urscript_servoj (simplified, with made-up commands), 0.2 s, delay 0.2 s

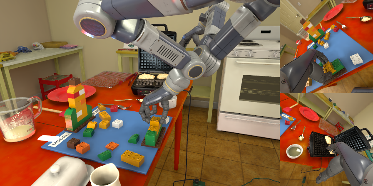R joints -19 43 66 119 -12 -111 -57, 419 -344 240, 0 0 -100, 100 0 0, 96, tips 15 -12 123, 21 106 124, 4 106 125, -13 107 122, -28 104 102. L joints 6 77 -132 110 35 -87 144, 351 59 71, 0 0 -100, -94 -33 0, 30, tips 15 -23 124, 22 -69 125, 5 -68 124, -10 -43 56, -22 -42 50. Torso joints 626. Base. Camera -3 584 414, 58 -73 -35, -79 -62 -2
right: servoj([-0.3323, 0.7430, 1.1557, 2.0796, -0.2057, -1.9368, -0.9874])
right: rq_move(0)
right: set_thumb([0.015, -0.012, 0.123])
right: set_index([0.021, 0.106, 0.124])
right: set_middle([0.004, 0.106, 0.125])
right: set_ring([-0.013, 0.107, 0.122])
right: set_little([-0.028, 0.104, 0.102])
left: servoj([0.1106, 1.3362, -2.2985, 1.9149, 0.6053, -1.5233, 2.5217])
left: rq_move(174)
left: set_thumb([0.015, -0.023, 0.124])
left: set_index([0.022, -0.069, 0.125])
left: set_middle([0.005, -0.068, 0.124])
left: set_ring([-0.010, -0.043, 0.056])
left: set_little([-0.022, -0.042, 0.050])
set_torso([0.626])
set_base([0.000, 0.000, 0.0000])

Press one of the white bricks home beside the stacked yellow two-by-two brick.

right: servoj([-0.3350, 0.7379, 1.1615, 2.0778, -0.2008, -1.9319, -0.9877])
left: servoj([0.0851, 1.3420, -2.2086, 1.9055, 0.6433, -1.5644, 2.4488])
left: rq_move(137)
left: set_thumb([0.015, -0.016, 0.124])
left: set_index([0.023, -0.076, 0.125])
left: set_middle([0.006, -0.076, 0.125])
left: set_ring([-0.010, -0.041, 0.061])
left: set_little([-0.021, -0.040, 0.055])
set_torso([0.627])
set_base([0.000, 0.000, 0.0004])
